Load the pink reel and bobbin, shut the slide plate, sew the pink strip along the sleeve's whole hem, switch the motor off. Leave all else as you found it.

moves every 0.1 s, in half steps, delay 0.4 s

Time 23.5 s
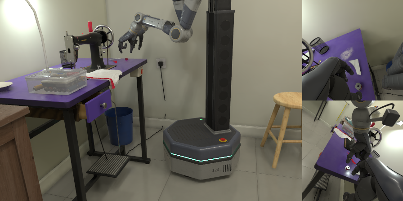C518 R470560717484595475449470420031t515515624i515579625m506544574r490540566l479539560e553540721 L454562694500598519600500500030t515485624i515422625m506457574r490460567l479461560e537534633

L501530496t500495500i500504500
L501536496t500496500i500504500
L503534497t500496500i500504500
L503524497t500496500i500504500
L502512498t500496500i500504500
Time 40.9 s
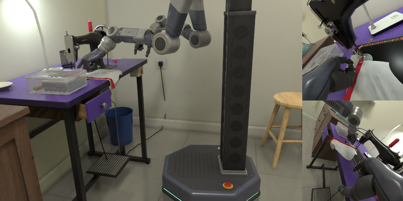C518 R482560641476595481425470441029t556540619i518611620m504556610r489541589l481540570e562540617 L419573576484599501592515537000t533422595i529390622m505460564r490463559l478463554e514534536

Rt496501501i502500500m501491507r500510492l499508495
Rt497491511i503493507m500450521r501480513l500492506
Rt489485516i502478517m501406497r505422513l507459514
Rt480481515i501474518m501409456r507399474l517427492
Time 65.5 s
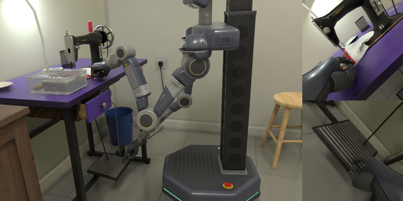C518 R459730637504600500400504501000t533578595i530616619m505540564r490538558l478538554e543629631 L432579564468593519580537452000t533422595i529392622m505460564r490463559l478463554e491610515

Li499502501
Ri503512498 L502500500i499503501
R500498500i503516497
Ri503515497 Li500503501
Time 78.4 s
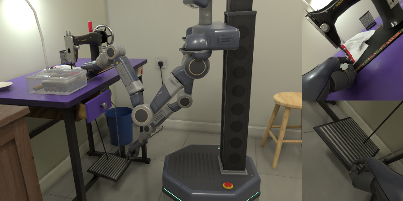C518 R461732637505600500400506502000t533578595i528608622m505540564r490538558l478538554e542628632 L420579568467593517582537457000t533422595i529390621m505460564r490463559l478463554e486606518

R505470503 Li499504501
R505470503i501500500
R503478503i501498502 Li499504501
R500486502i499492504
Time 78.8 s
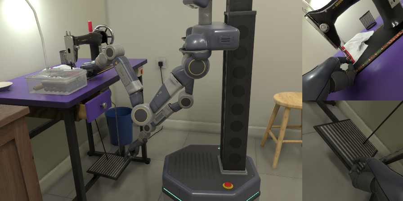C518 R461728637506600499400506501000t533578595i530620616m505540564r490538558l478538554e545629630 L418579569467593517582537457000t533422595i529390621m505460564r490463559l478463554e486606518

Ri498491504
Ri498492503 Li500504501
hold
Ri500498501
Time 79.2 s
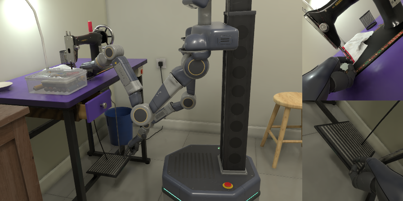C518 R462724638510599500401510501000t533578595i531618618m505540564r490538558l478538554e547629628 L418579569467593517582537457000t533422595i528390621m505460564r490463559l478463554e486606518

hold
hold
Li500504502
hold
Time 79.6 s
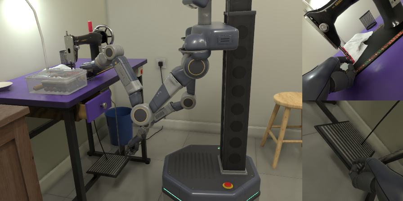C518 R462724638511599500401511501000t533578595i529610621m505540564r490538558l478538554e547629629 L418579569467593517582537457000t533422595i528390621m505460564r490463559l478463554e486606518

hold
L500502500
hold
hold
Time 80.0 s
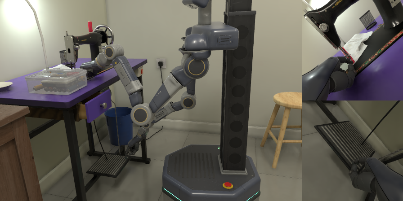C518 R462724638511599500401511501000t533578595i529610621m505540564r490538558l478538554e547629629 L418579569467593517582537457000t533422595i529390621m505460564r490463559l478463554e486606518

R500508500
R502518500
R500532500 L502500500
R502546498 L502496500
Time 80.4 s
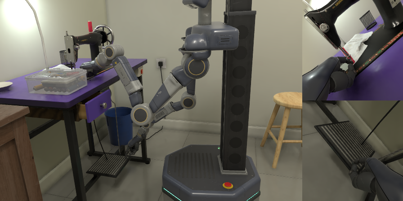C518 R462724638511599500401511501000t533578595i529610621m505540564r490538558l478538554e547629629 L418579569467593517582537457000t533422595i529391622m505460564r490463559l478463554e486606518

R504546499 L505486497i501503501
R506542499i499504499 L510478492
R508534502i499505498 L520470484500502500500i500498499e488486487
L530468474500504500500
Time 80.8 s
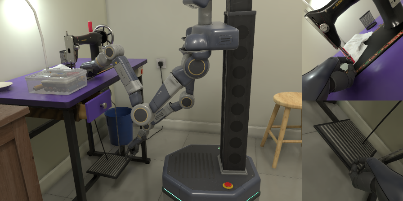C518 R461729638509600500400509501000t533578595i529607622m505540564r490538558l478538554e543629630 L418579569468593516582536457000t533422595i529392622m505460564r490463559l478463554e486605518

Ri500507498 L536468465500504500500i499497499
L538468463500504500500
Ri500507498 L535472471500504500500i500499500
Ri500509497 L525478477498504500500
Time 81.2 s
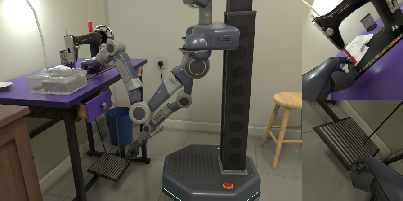C518 R461732637506600500400506501000t533578595i528605622m505540564r490538558l478538554e541628632 L423573565468593517582536456000t533422595i529392622m505460564r490463559l478463554e484603516

L513488488
Ri500510496 L504496499
R505518503i501511496
R505512503i501511495 L500500502
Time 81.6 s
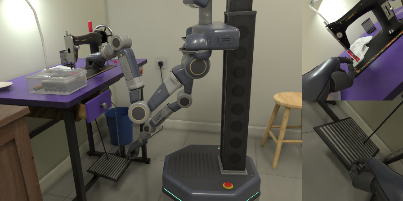C518 R461732637506600499400506501000t533578595i528606623m505540564r490538558l478538554e541628632 L430567558468593518580537453000t533422595i529390621m505460564r490463559l478463554e482601513

R503494503i501512495
R505476503i501509496
R505470505i501506497
R503470505i501500500
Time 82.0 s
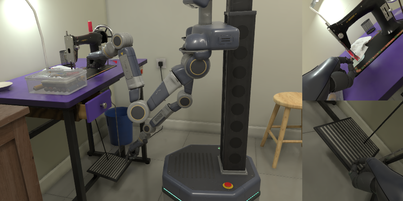C518 R461731637506600499400506501000t533578595i528609622m505540564r490538558l478538554e542628631 L431567557468593518580536453000t533422595i529390622m505460564r490463559l478463554e482600513

R503480503i501497502
Ri500492504
Ri499492503
hold
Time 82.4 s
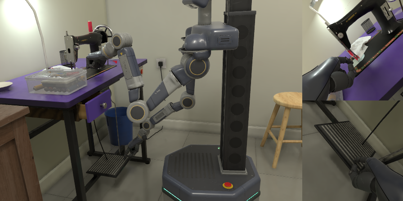C518 R462725638509600500400509501000t533578595i529619617m505540564r490538558l478538554e547629629 L430567557468593517580536453000t533422595i529390622m505460564r490463559l478463554e482600513

Ri500498501
hold
hold
hold
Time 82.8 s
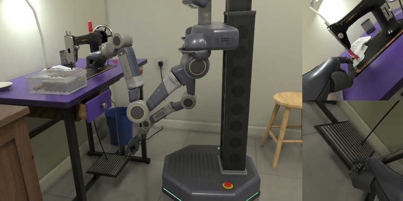C518 R462724638511599500401511501000t533578595i529610621m505540564r490538558l478538554e547629628 L431567557468593517580536453000t533422595i529390622m505460564r490463559l478463554e482600513

hold
hold
hold
hold
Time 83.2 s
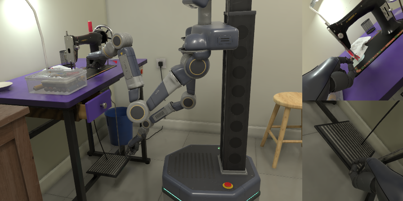C518 R462724638511599500401511501000t533578595i529610621m505540564r490538558l478538554e547629628 L431567557468593517580536453000t533422595i529390622m505460564r490463559l478463554e482600513

hold
hold
hold
R500508500
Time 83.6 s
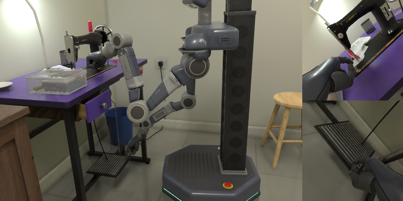C518 R462724638511599500401511501000t533578595i529610622m505540564r490538558l478538554e547629628 L431567557468593517580536453000t533422595i529390622m505460564r490463559l478463554e482600513

R500520498
R500532498
R502544498
R502544498
R506542499
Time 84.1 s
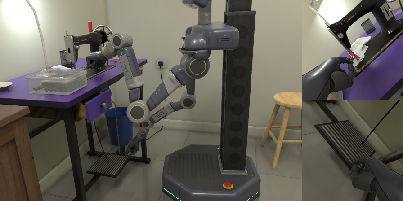C518 R462725638510599500401510502000t533578595i529609622m505540564r490538558l478538554e546629629 L431567557468593517580536453000t533422595i529390622m505460564r490463559l478463554e482600513

R508534502i500505498
Ri500506498
R508520502i500507497
R508512502i500509497
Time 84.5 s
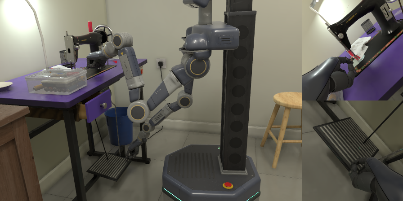C518 R461731638507600500400507501000t533578595i528605623m505540564r490538558l478538554e541628631 L431567557468593518580536453000t533422595i529390622m505460564r490463559l478463554e482600513

R508494502i500510497
R506476501i501510497
R505470503
R505472505
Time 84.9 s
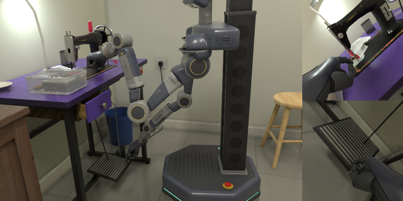C518 R461731637506600500400506501000t533578595i528605622m505540564r490538558l478538554e542628631 L431567557468593518580536453000t533422595i529390622m505460564r490463559l478463554e482600513

R503482503
Ri500497501
R500498500i500495502
hold
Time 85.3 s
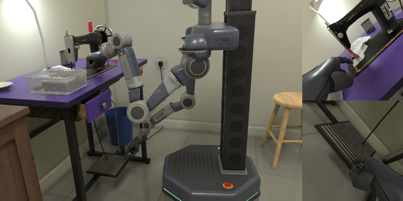C518 R462725638509600500400509501000t533578595i529615619m505540564r490538558l478538554e547629628 L430567557468593517580536453000t533422595i529390622m505460564r490463559l478463554e482600513

hold
hold
hold
hold
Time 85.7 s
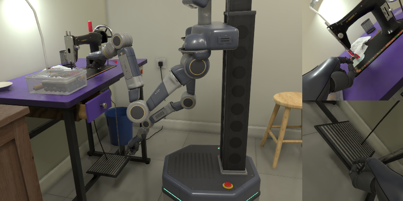C518 R462724638511599500401511501000t533578595i529611621m505540564r490538558l478538554e547629628 L431567557468593517580536453000t533422595i529390622m505460564r490463559l478463554e482600513

hold
hold
hold
hold
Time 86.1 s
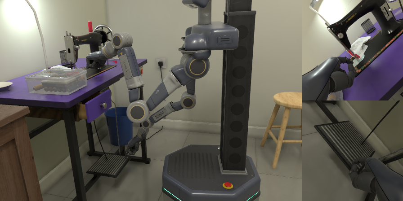C518 R462724638511599500401511501000t533578595i529610621m505540564r490538558l478538554e547629629 L431567557468593517580536453000t533422595i529390622m505460564r490463559l478463554e482600513

hold
R500488500 L509494496
R502472500 L516486493
R507452506501502504500 L527476487
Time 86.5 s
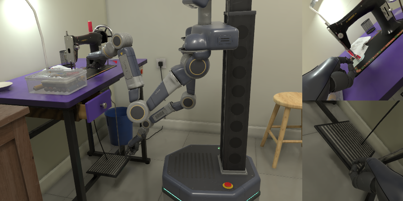C518 R462724638511599500401511501000t533578595i529610621m505540564r490538558l478538554e547629629 L431567557468593517580536453000t533422595i529390622m505460564r490463559l478463554e482600513

R510438510502502509500 L536470485
R515426515504504519500 L538466484e482472480
R523420519504508528500 L536468483e482468468
R526414520505510534500 L528476485e487474473
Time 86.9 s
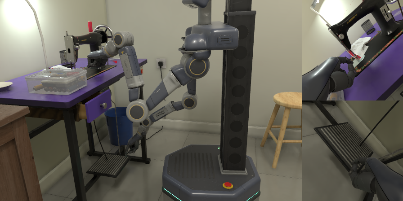C518 R462718638509600500400509502000t533578595i529610621m505540564r490538558l478538554e551629626 L434564556468593517580536453000t533422595i529390622m505460564r490463559l478463554e481598513

R528410520507510536500 L518484492e492482480
R530408521507510536500
R532406521505510536500e565474463
R534404522505510534500e568470478
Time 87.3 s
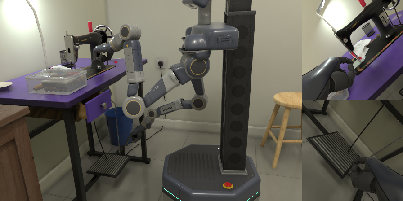C518 R466700642490599503401490507000t533578595i529610621m505540564r490538558l478538554e567628617 L441558553468593517580536453000t533422595i529390622m505460564r490463559l478463554e477592508

R532408521507510532500e572468499
R525430516505508526500e558474514 L502498500
R518454512502506519500e543482521
R512464509503504515500e537484528
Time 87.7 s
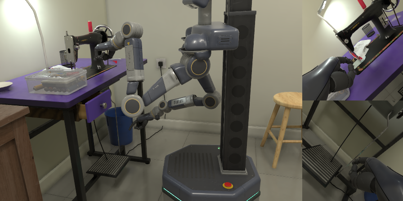C518 R472679647465593509408464514000t533578595i529610621m505540564r490538558l478538554e582622609 L442557552468593517580536453000t533422595i529390622m505460564r490463559l478463554e477591507

R513464507503504513500e538482543
R513464505501504513500e545476575
R515468505502504511500e548466612
R514468509502504511500e535462622
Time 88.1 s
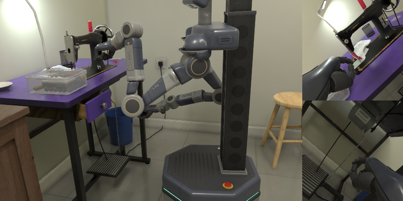C518 R476666650451586514415449516000t533578595i529610621m505540564r490538558l478538554e593618614 L442557552468593517580536453000t533422595i529390622m505460564r490463559l478463554e477591507

R510462508503504515500e522466589
R511462504503504515500e515472552
R511464504503504513500e515474536
R515458505503504515500
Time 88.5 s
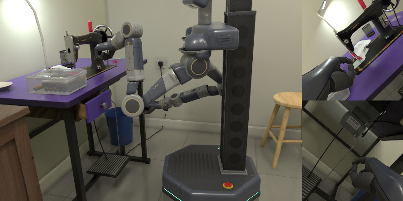C518 R479658652444581516421442518000t533578595i529610621m505540564r490538558l478538554e603610635 L442557552468593517580536453000t533422595i529390622m505460564r490463559l478463554e477591507

R524436511505506526500
R532416513505508534500
R532410513507510536500e523456525
R530414513507512536500e519466516
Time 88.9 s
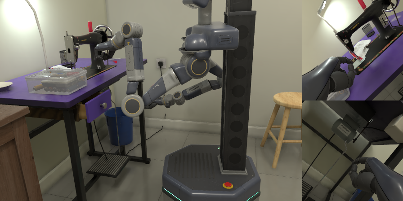C518 R481649654436574520428433519000t533578595i529610621m505540564r490538558l478538554e606604645 L442557552468593517580536453000t533422595i529390622m505460564r490463559l478463554e477591507

R529422510507510536500
R527428510507510534500
R525432509506510532500
R521436507504508528500e507492495
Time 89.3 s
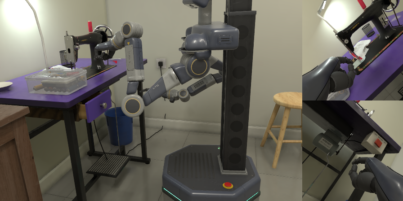C518 R487629657421554528450416521000t533578595i529610621m505540564r490538558l478538554e611594652 L442557552468593517580536453000t533422595i529390622m505460564r490463559l478463554e477591507

R511444504504506519500e504494501
R499456504e503498497
R482474506e495512495
R474490509e486522499
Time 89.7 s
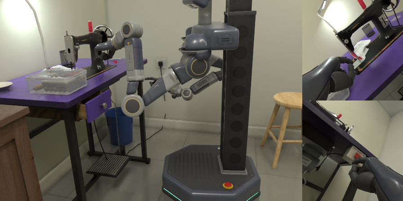C518 R492613659412533535473406520000t533578595i529610621m505540564r490538558l478538554e614591651 L442557552468593517580536453000t533422595i529390622m505460564r490463559l478463554e477591507

R472496508
R476498507
R480500506500500502500
R484500507
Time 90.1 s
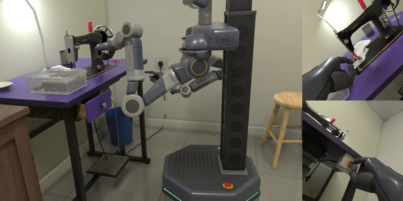C518 R489607661412529537476405519000t533578595i529610621m505540564r490538558l478538554e613593650 L442557552468593517580536453000t533422595i529390622m505460564r490463559l478463554e477591507

hold
R497502503i499501500
R517502497
R539502490
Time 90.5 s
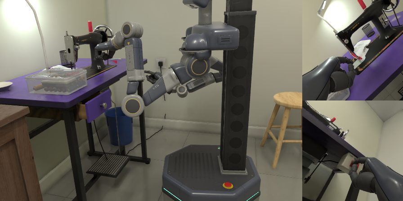C518 R485606662411527537479404519000t533578595i529609622m505540564r490538558l478538554e610597650 L442557552468593517580536453000t533422595i529390622m505460564r490463559l478463554e477591507

R557500481e535446501
R560498478e532442505
R551498482
R537500487
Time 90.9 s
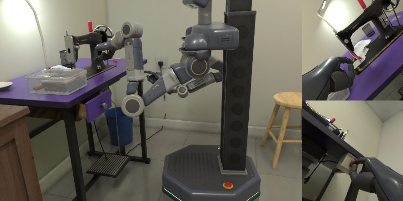C518 R489607661411528537478404519000t533578595i528610621m505540564r490538558l478538554e612593650 L442557552468593517580536453000t533422595i529390622m505460564r490463559l478463554e477591507

R520500492
hold
hold
hold
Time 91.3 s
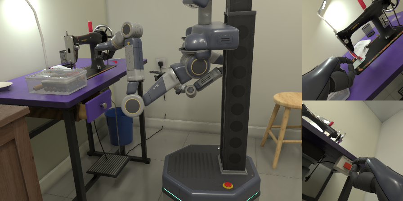C518 R500607657412529537477405519000t533578595i528610621m505540564r490538558l478538554e618583650 L442557552468593517580536453000t533422595i529390622m505460564r490463559l478463554e477591507

Rt500497504m500500501
Rt498479520i498499501m500497514r500498505l501498502
Rt492451531i495497502m500516546r499502536l502494516
Rt488427525i494496503m499544557r496535561l499510544
Rt486437510i495497502m499565541r497567553l493547550
Rt489456497m499551515r498559525l492570528
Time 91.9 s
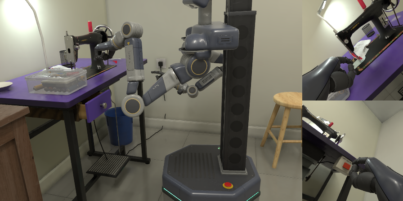C518 R501607657412529537477405519000t533576597i528610622m505540565r490537559l478538554e618582650 L442557552468593517580536453000t533422595i529390622m505460564r490463559l478463554e477591507

Rm499526501r501531502l497551505
Rm500509499r501515498l499523494
Rr500509499l500509496
hold
